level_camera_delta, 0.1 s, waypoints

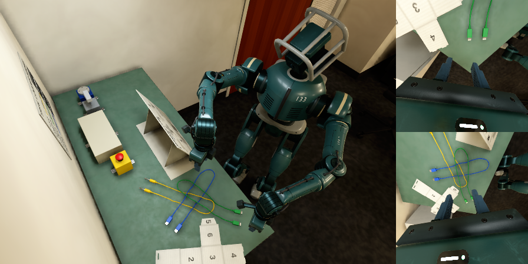R 59 772 458, 1 100 -1, 50 0 86, 46. L 283 947 292, -1 100 -1, 48 1 88, 46. Base. Camera 1089, 5 79 62, 100 -6 0

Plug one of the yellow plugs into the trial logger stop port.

R500501500499500500500 L500500501500499500500 B508466505
